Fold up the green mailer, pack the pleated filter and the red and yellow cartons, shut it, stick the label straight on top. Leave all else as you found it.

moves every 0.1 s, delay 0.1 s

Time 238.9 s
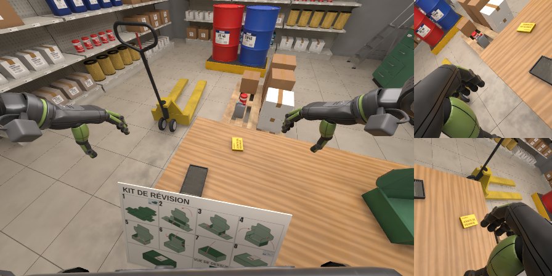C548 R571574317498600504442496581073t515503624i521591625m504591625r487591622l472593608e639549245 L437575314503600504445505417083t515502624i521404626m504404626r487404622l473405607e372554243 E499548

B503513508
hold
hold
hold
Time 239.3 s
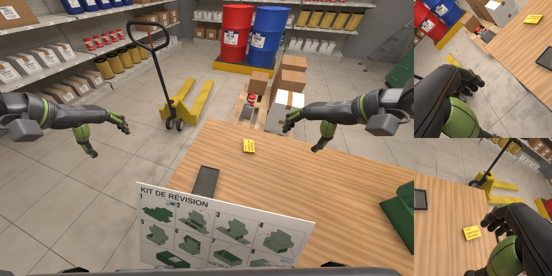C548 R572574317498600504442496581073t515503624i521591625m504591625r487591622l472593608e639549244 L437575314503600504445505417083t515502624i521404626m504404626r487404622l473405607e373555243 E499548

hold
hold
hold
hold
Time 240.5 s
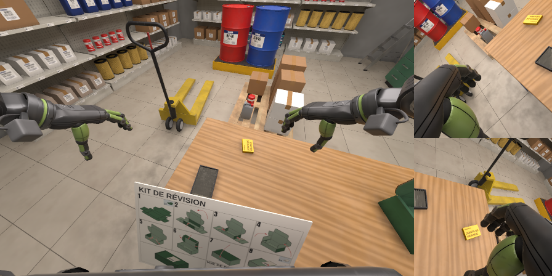C548 R571574317497600504442495581073t515503624i521591625m504591625r487591622l472593608e638549245 L436574315502600504445505417096t514514622i521391621m504394623r487398620l472402606e371554243 E499548

Lm500489492
Lt499502497r500492495l499493493
Li500498499
R498502506500497500500t500494500i500506500m500505500r500506500l500505498 L505501499500503500500t500494505i500509508m500510509r500510508l501505505
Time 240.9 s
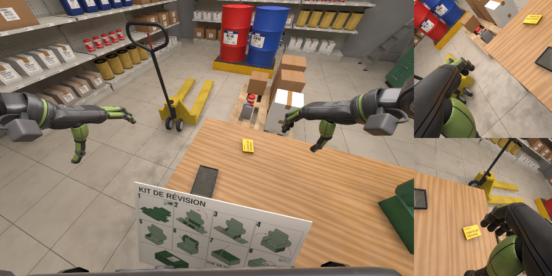C548 R571574317497600504442495581073t515503624i521591625m504591625r487591622l472593608e638549245 L436574315502600504445505417096t515536607i521371608m504370609r487371606l471380590e371554243 E499548

R495508522500490499500 L517505500500510500500t500488510i500512510m500512510r500513510l502511510
R492514536499483499500 L528508501500516501500t500488509i500513510m500512509r500513510
R491517542499481499500 L532509503499518501500t500490506i500506504r500505504l501505504
R491517543499481499500 L533509503499519501500i500506503m500505503r500505503l500501501
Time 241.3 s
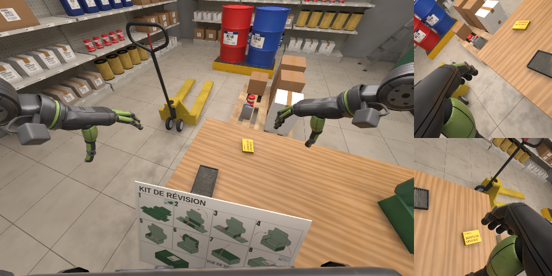C548 R570577324498600504434496575083t515498624i521596625m504595625r487596622l472597606e636550255 L441576315503600504437505422096t515528614i521380615m504379617r487380614l472386595e373559251 E499548

R491516542500481499500 L533510501500519500500t500497502i500504502m500504503
R491517540500481499500 L532509500500518500500t500499502i500501501m500501500
R491521539500481499500 L532508499500518500500t500497501i500506503m500504501
R491527539500482499500e472510539 L532508500500518500500t500503498i500501500m500501500
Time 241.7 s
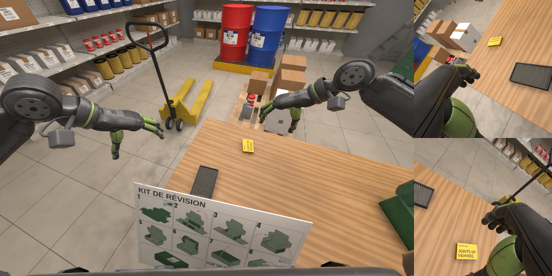C548 R566584342499600501415498553084t515497624i521596625m504596625r487597622l472598606e628555273 L455581315502600502418503443096t515520618i521387620m504386621r487386617l472389597e380568265 E499548

R492534536500484499500e471512534 L532509501500518501500t500499500
R493541531501487499500e471514531 L533510500500519501500i500497499
R495547524501490500500 L533510500500519500500
R496548519501493500500 L533512500500518500500
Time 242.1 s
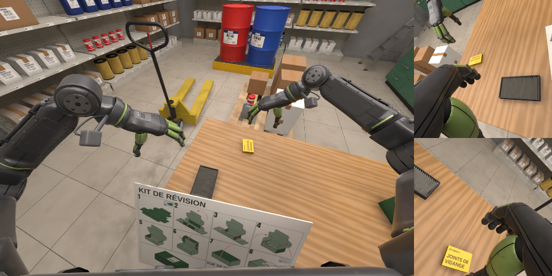C548 R562601360499600499404500528084t515497624i521596625m504596625r487597622l472598606e615560289 L471586316501600501404501471096t515520619i521388620m504387621r487386618l472389598e390574278 E499548

R497549516501494499500 L533516499500518500500
R497542513501496499500 L533522500500518500500
R498522506 L533531500500517500500
R499505501 L532538500500515500500
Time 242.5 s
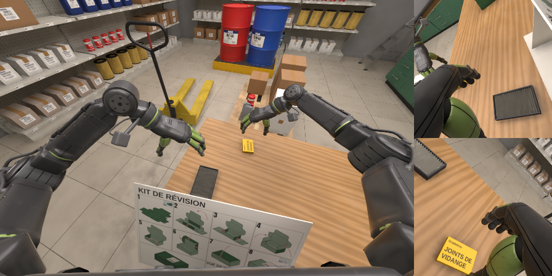C548 R560622368500600499402500518084t515497624i521596625m504596625r487597622l472598606e605569295 L486593316500600500400500498096t515519619i521387620m504387621r487386618l472389598e403580288 E499548

L527543499500513500500
R500498498500500500500 L522546500501510500500
L520548500501508500500
L517541499500507500500
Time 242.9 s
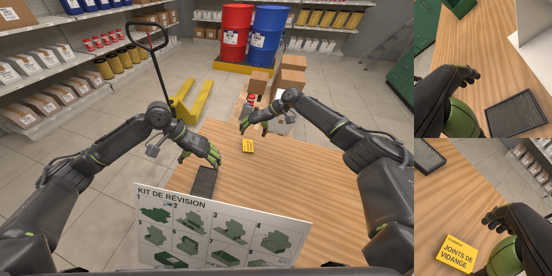C548 R560623368500600500402500518084t515497624i521596625m504596625r487597622l472598606e604570295 L497609317500600500401500517096t515519619i521387620m504387621r487386618l472389598e413589291 E499548

L509522499
hold
hold
hold
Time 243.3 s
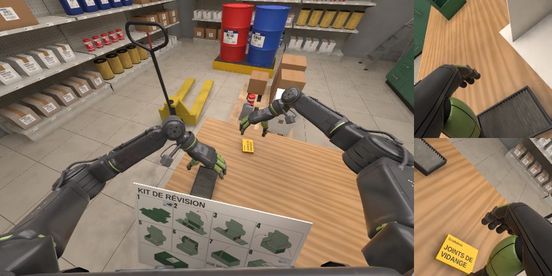C548 R560623368500600500402500518084t515497624i521596625m504596625r487597622l472598606e604570295 L503623317499600500403499525096t515519619i521387620m504387621r487386618l472389598e418593290 E499548

hold
hold
L499498500
hold
hold
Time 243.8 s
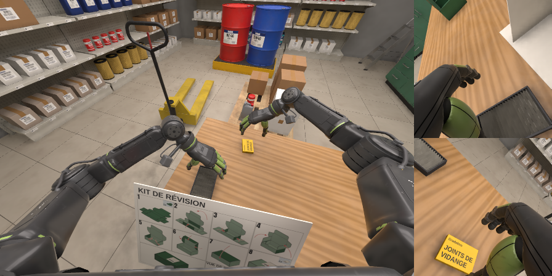C548 R560623368500600500402500518084t515497624i521596625m504596625r487597622l472598606e604570296 L503623317499600500403500525096t515519619i521387620m504387621r487386618l472389598e418593290 E499548

hold
R498520500500499500500 L497522497500501499500
R497541501 L496544496
R497546501 L496547497
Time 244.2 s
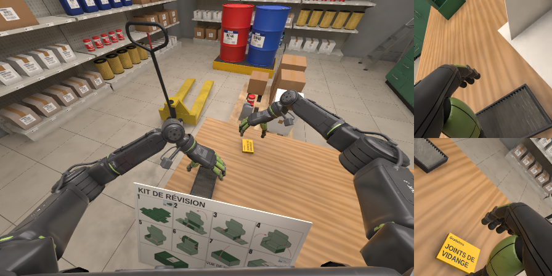C548 R560630369500600499402500518084t515497624i521596625m504596625r487597622l472598606e603571296 L502629317500600499403500525096t515519619i521387620m504387621r487386618l472389598e417595289 E499548

R498536501501500499500e486513504 L497537499
R499530499 L499531498
R499523499501500500500 L500525498
R500514498 L500514499
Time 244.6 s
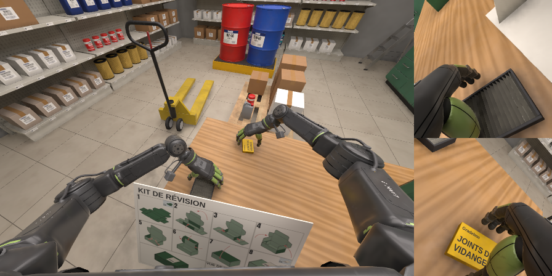C548 R559644369500600500402500517084t515497624i521596625m504596625r487597622l472598606e597578297 L501644316500600499403500525096t515519619i521387620m504387621r487386618l472389598e418601283 E499548

hold
hold
Rt500506500i500493500m499493500r500494500l500495502 Lt500496502i500506503m500504503r500506503l500510506
Rt500512500i500487500m499487500r500488500l500490503 Lt500489505i500512505m500510504r500512504l500514509
Rt500512500i500487500m500487500r500488500l500490503 Lt500489505i500512505m500511504r500511503
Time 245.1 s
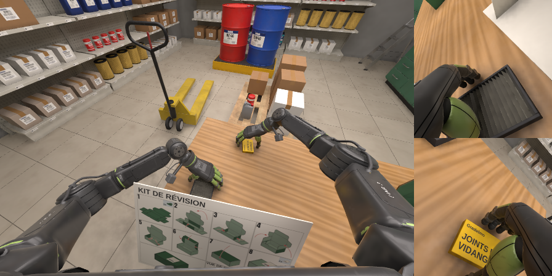C548 R559648369500600500402500517082t515498624i521595625m504595625r487595622l472597606e595580297 L502648317500600500403500525096t515518620i521388621m504388622r487388618l472391599e418602282 E499548

Rt500511500i500487500m500488501r500488500l500487501 Lt500490503i500509503m500511502r500509501l500505503
Rt500511500i500493500m500489500r500489500l500488500 Lt500491501i500508501m500514501r500512500l500503502
Rt500510500i500495500m500495500r500495500l500495500 Lt500490500i500505500r500506500
Rt500499500i500499500m500501500r501500500l500497500 L499500499t500501500i500499500m500505500r500501500l501503501
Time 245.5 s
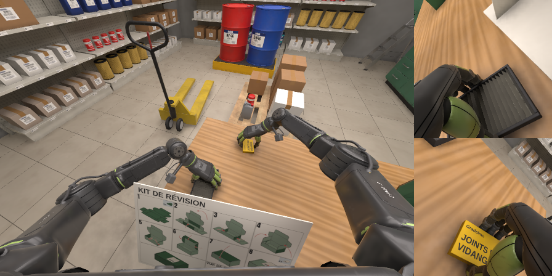C548 R559648369500600500402500518055t515511624i521580625m504581625r487581622l473582609e595580297 L502648317500600500403500525092t515507625i521400625m504399625r487400621l472402606e418602282 E499548

Rt500506500i500497500m501500500r500499500 Lt500494501i500500501m500499500r500502501
R499499499t500513498i500493499m500497499 Lt499487502i500505501m500501500
Rt501518498i500491499m500496499 Lt500479502i500510501m500503500
Rr500497500 Lm500505500
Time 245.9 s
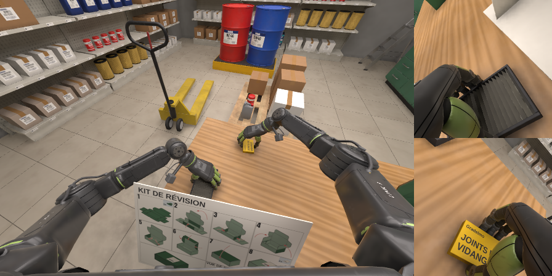C548 R559648369500600500402500518053t515511625i521579625m504580625r487580622l473577609e595580297 L501648317501600500403501525088t516506624i521402626m504403625r487403621l473406607e418602282 E499548

Rt500518498i499489499m500493500l500497500 Lt500481501i500509501m500506500l500501501
hold
Rm500494499 Lt499481501
hold
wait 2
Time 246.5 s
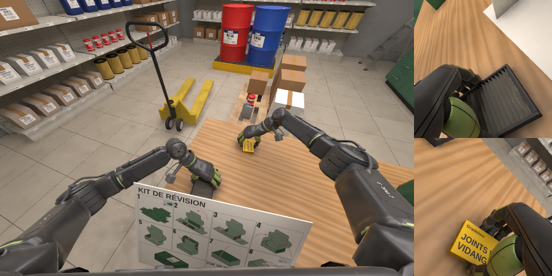C548 R559648369500600500402500518051t515513625i521578625m504579625r487579622l473574609e595580297 L502648317501600500403501525085t516503624i521403625m504403625r487403622l473407608e418602282 E499548

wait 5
R500477499 L499477499
R500456499t499518497r501497499 L499455499
R499445499 L500445499501500500500t498482502r501503500e496478516
R499446498 L499445499
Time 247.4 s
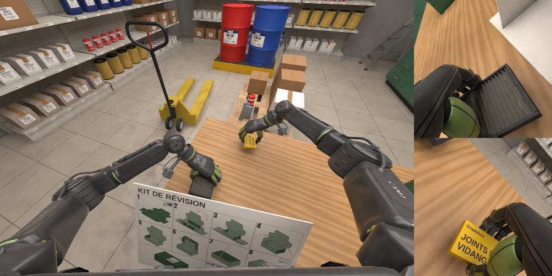C548 R559636369500600500402500517051t515513625i521578625m504579625r487579622l473574609e599576296 L501636316500600500403500525085t515503624i521403625m504403625r487403622l473407608e417599284 E499548

R499447499e509475501 L499446499
R499447499 L499446499
R499446499 L499446499
R500448498 L499447499
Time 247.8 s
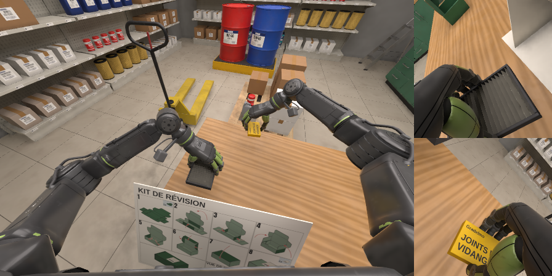C548 R559613369500600501402500517051t515512624i521578625m504578625r488579621l473574609e604566296 L501612316501600501403500525085t514504625i521403625m504403625r488403621l473407608e416590291 E499548

R499448496500501500500 L497447499500499500500
R500448493500502500500e504476501 L492448499500497500500
R502450485500506500500 L483452499500492500500
R504455475500510500500 L474459498500487500500t501481501
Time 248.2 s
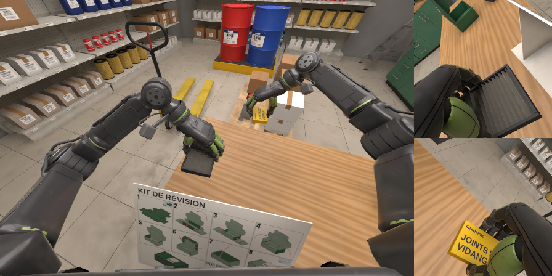C548 R560591367500600501402500520051t515512624i521578625m504578625r488579621l473574609e606557296 L499590316501600501402501522085t514504625i521403625m504403625r488402621l473407608e417580297 E499548

R506466465500514501500 L469470497500483499500
R508477460500516501500 L467481497500482499500
R508485457501517501500 L465489498500482500500
R508492457501518501500 L466493498500482500500
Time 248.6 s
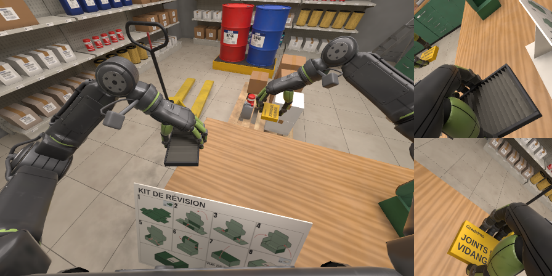C548 R563578352499600502409499541051t515512624i521578625m504578625r488579621l473574609e619552285 L486579316502600501400502497085t515503624i521403625m504403625r488403621l473407608e406573293 E499548

R508495458500518502500 L466496499500482499500
R508495458500518502500 L466497499500482499500
R508495457500517501500 L466497498500482500500
R508495456500517501500 L466497497500482500500
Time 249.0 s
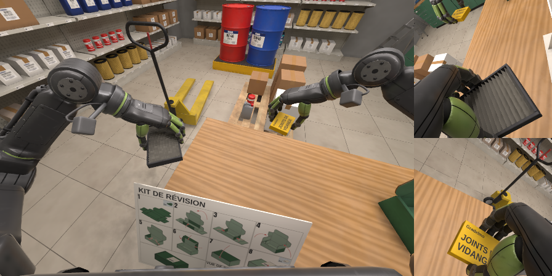C548 R567576334498600503423496564051t515512624i521578625m504578625r488579621l473574609e631551266 L471577316503600502405503470085t515503624i521403625m504403625r488403621l473407608e392572282 E499548

R508495457500518502500 L466497497500482500500
R508495460500517502500 L466497498500482499500
R505497475500510501500 L466497499500482499500
R501498491 L466497499500482500500
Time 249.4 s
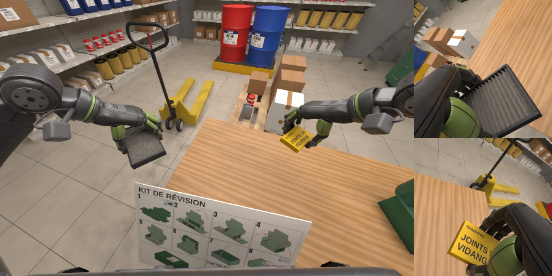C548 R570575319497600505440495580051t515512624i521578625m504578625r488579621l473574609e638549246 L458577315503600503415504448085t515503624i521403625m504403625r488403621l473407608e381568268 E499548

L466497499500482500500
L466497499500482500500
L466497498500482500500
L470496497501484500500
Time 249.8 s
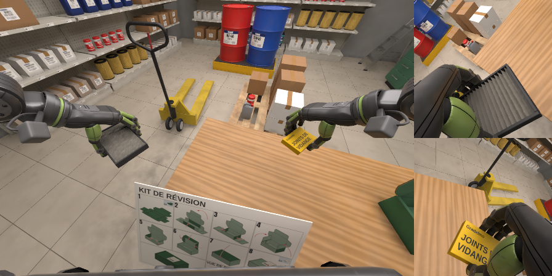C548 R570574317497600505442494581051t515512624i521578625m504578625r488579621l473574609e638549244 L444576315503600503432504426085t515503624i521403625m504403625r488403621l473407608e374561252 E499548

Ri501490498r500498500 L482497497501490500500
L494498498
hold
L500499501500500500500
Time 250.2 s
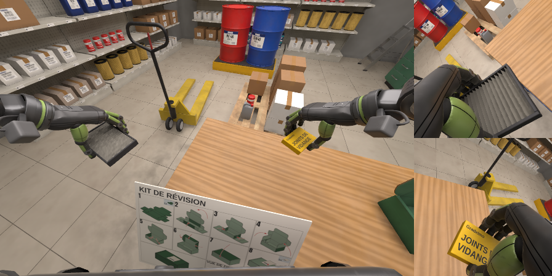C548 R570574317497600505442494581051t514512624i521577625m504578625r488579622l473574609e638549245 L435575315503600505445506417085t515503624i521403625m504403625r488403621l473407608e371554242 E499548

hold
hold
R501499499 L500500498
Lt499482502i500510502m501506501r499504500
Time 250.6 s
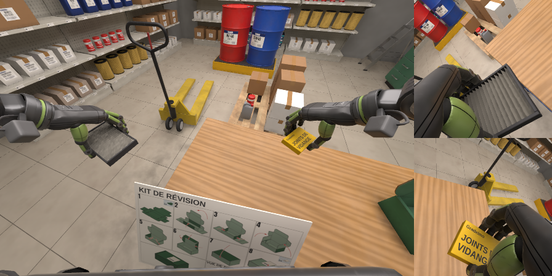C548 R570574317497600504442495581051t514512624i522577625m504578625r488579622l473574609e638549245 L435575315503600505445505417085t515503624i521403625m504403625r488403621l473407608e371554241 E499548

hold
hold
hold
hold
B497495497
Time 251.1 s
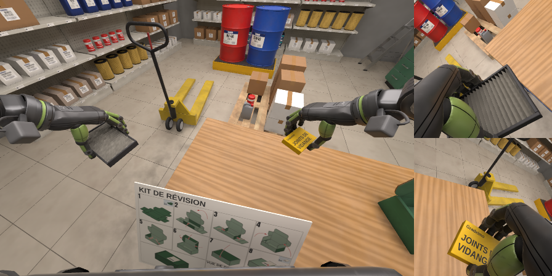C548 R571574317497600504442495581051t514512624i522577625m504578625r488579622l473574609e638549244 L435575315503600505445505417086t515504625i521403626m505403626r487403621l473407608e371554241 E499548

B491486493
L503498498 B485475488
B479466483
B473457479
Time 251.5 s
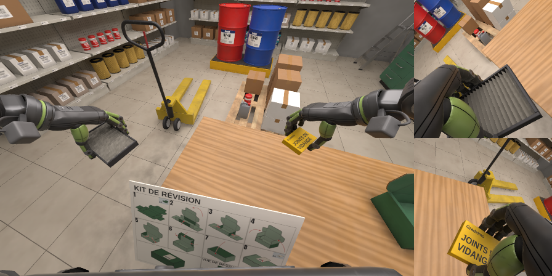C549 R571574316498600504442495581051t514512624i522577625m504578625r488579622l473574609e640549243 L436576314504600504445506417086t515504625i521403626m505403626r487403621l473407608e373554240 E499548

B469451476
B467448474
B465446472
B465445472
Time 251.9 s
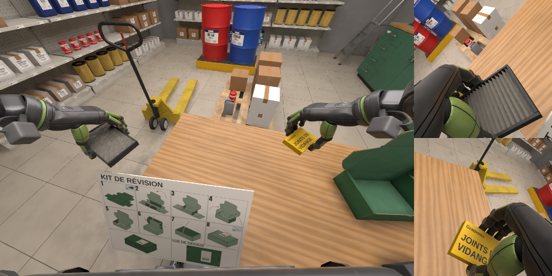C548 R571575317497600504442495581051t514512624i522577625m504578625r488579622l473574609e638549244 L436575314503600505445506417086t515504625i521403626m505403626r487403621l473407608e371554241 E499548

B467448474
B469451475
B472456478
Lr501504501 B477463482
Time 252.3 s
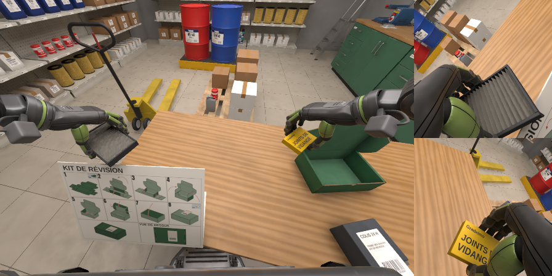C548 R571575317497600505442494581051t514512624i522577625m504578625r488579622l473574609e640549242 L435575315503600505445505417086t515504625i521403626m505403626r487403621l473407608e373554241 E499548

R496499501 B482471486
Rt501519497i499491499r499498500 B489482490
B495491495
B499496499
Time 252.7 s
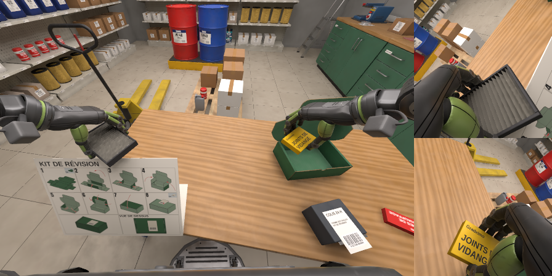C548 R570575317496600505442494581050t514512624i522578625m504578625r487579622l473574609e636549246 L434575315502600505445505417086t515504625i521403626m505403626r488403622l473407608e369554242 E499548

B499493500
B498486499
R506500498500501500500 L505497498500500500500 B497478499
Li499509501m500506500r500503500 B496471498
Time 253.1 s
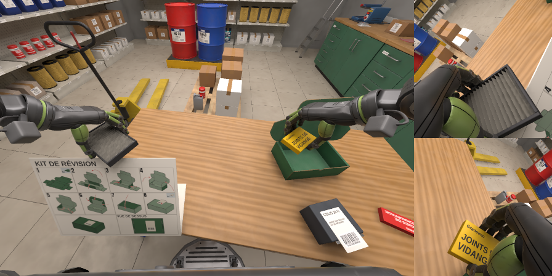C548 R571574317498600504442495581050t515513624i521578625m504579625r486579622l473574609e640549244 L436576315504600504445506417086t515504625i521403626m505403626r488403622l473407608e373554241 E499548

B495466498
B495460498
B494456498
B493450497
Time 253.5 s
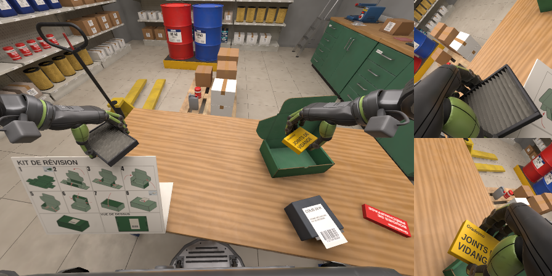C548 R571575317497600504442495581050t515513624i521578625m504579625r486579622l473574609e638549245 L436575315503600505445506417085t515504625i521403626m505403626r487403621l473407608e371554242 E499548

B493447496
B493443496
B492440496
B491438496
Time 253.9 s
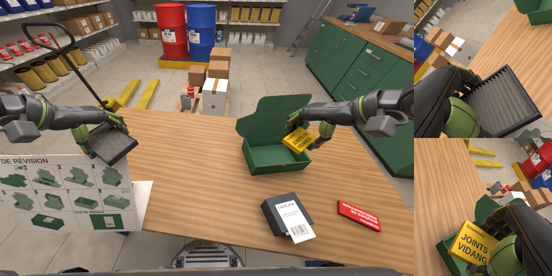C548 R571574317498600505442495581050t515513624i521578625m504579625r486579622l473574609e639549244 L435575315503600504445506417085t515504625i521403626m504403626r487403621l473407608e371554241 E499548

B491436496
B491435496
B491434496
B491436496
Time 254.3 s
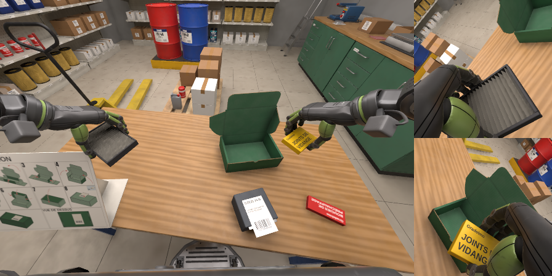C548 R571574317498600504442495581050t515513624i521578625m504579625r486579622l473574609e642549244 L435575315503600504445505417085t515504625i521403626m504403626r487403621l473407608e375554241 E499548

B491437496
Rt500518498i500490499r501497499 B491438496
B492442496
B493444496
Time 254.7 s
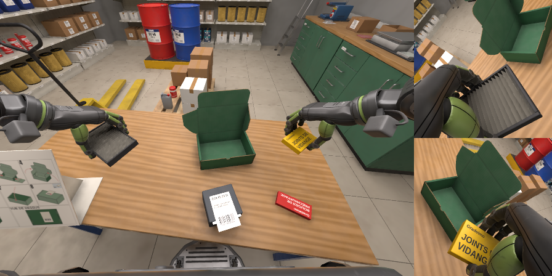C548 R571575317497600504442495581050t515513624i521578625m504579625r486579622l473574609e641549244 L435575315503600504445505417085t515504625i521403626m504403626r487403621l473407608e374554241 E499548

B493448497
B493452497
B494457497
B495463498
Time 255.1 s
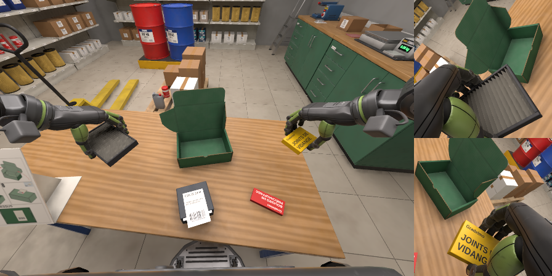C548 R571575317497600504442495581051t515513624i521578625m504579625r487579621l473574609e637549245 L435575315503600504445505417085t515504625i521403626m504403626r487403621l473407608e370554241 E499548

B496469499
B497475498
B498482498
B498488499
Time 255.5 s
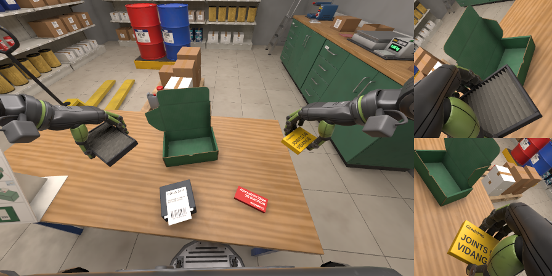C548 R570575317497600505442495581051t515513624i521578625m504579625r487579621l473574609e637549245 L435575315503600504445505417085t515504625i521403626m504403626r487403621l473407608e370554241 E499548

B499494500
hold
hold
hold
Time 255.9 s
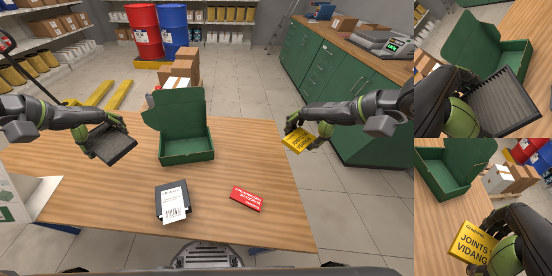C548 R570575317497600505442495581051t515513624i521578625m504579625r487579621l473574609e637549245 L435575315503600504445505417085t515504625i521403626m504403626r487403621l473407608e370554241 E499548

hold
hold
L514511512500494500500t501481501i500509501
L527523526499488500500
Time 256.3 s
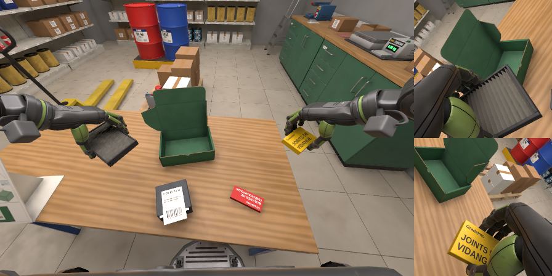C548 R571575317497600504442495581051t515513624i521578625m504579625r487579621l473574609e638549245 L435575315503600504445505417085t515504625i521403626m504403626r487403621l473407608e371554241 E499548

L534528533499485500500
L534528533499484501500
L533527531500485501500
L533527530500486501500t499482502i500510501m500506500
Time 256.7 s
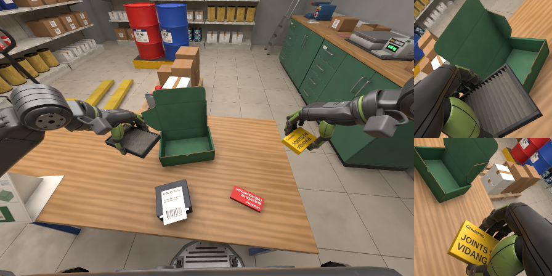C548 R571575317497600504442495581051t515513624i521578625m504579625r487579621l473574609e638549244 L448587327502600503463503407085t516504624i521403626m505403625r487403621l473407608e380571264 E499548

L533528530500485500500
L533528530500485500500
L533528531499485501500
L533528531499485501500
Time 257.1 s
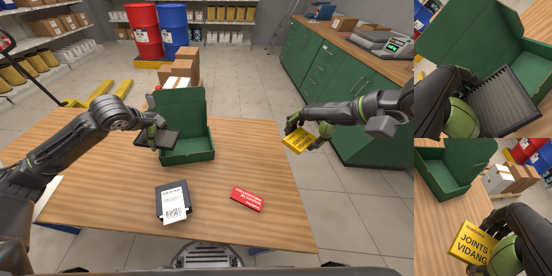C548 R571575317497600504442495581051t515513624i521578625m504579625r487579621l473574609e638549244 L460597339502600502481502402085t516504625i521404625m504403625r487403621l473407608e395581281 E499548

L533529531500485500500
L531530530500485500500
L526534526500487501500
L520540522500490501500
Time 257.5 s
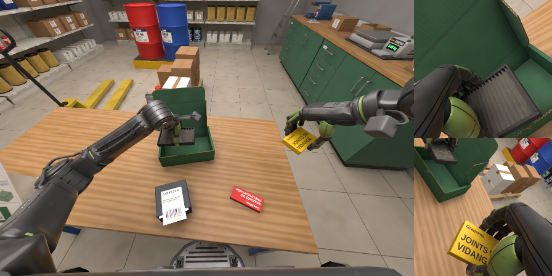C548 R571575317497600504442495581051t515513624i521578625m504579625r487579621l473574609e638549244 L476612355501600500506500400085t516504625i521403625m504403625r487403621l473407608e414588292 E499548

L511546515501494500500t498481501m500505500e519514499
L504550509e509515493
L499549505e506516491
L498545503e506515492
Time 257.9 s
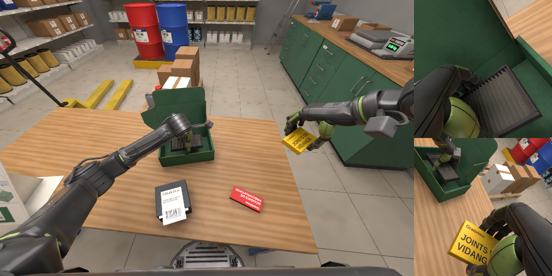C548 R571575317497600504442495581051t515513624i521578625m504579625r487579621l473574609e637549244 L481631362499600500516500401085t515504624i521403625m504403625r487403621l473407608e423594292 E499548

L498533502
L499522500
L499510499
hold
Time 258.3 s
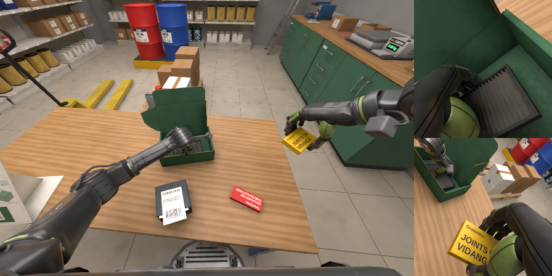C548 R571575317497600504442495581051t515513624i521578625m504579625r487579621l473574609e638549244 L481645364500600500516500401085t515504624i521403625m504403625r487403621l473407608e425599289 E499548

hold
L499500499t500491501i500505501m500503500r500502500
Lt500501500i500501500m500501500r500501500
Lt500502500i500498500m500498500r500498500l500498499
Lt500503500i500496500m500495500r500496500l500496498
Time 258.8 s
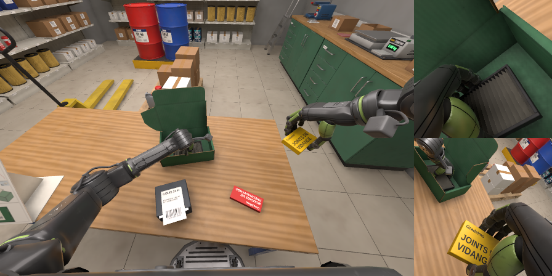C548 R571575317497600504442495581051t515513624i521578625m504579625r487579621l473574609e637549244 L481647364500600501516501401088t515506624i521403625m504403625r487403621l473407608e425600289 E499548

Lt500506499i500492499m500490500r500490500l500489495
Lt500506499i500494499m500490500r500492500l499490495
Lt500503499m500492500
Lm500495500
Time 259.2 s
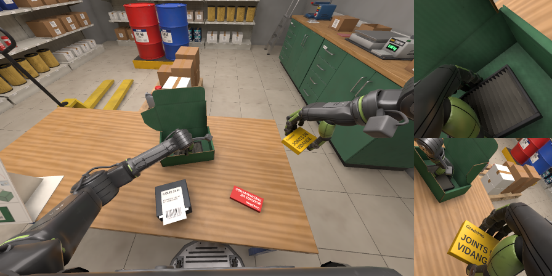C548 R571575317497600504442495581051t515513624i521578625m504579625r487579621l473574609e637549244 L481647364500600501516501401096t515512623i521395624m504394625r487393621l472397603e425600289 E499548

hold
Lm499498500r500501500
Lm499500500
hold
L499488499m500502500
L499467499
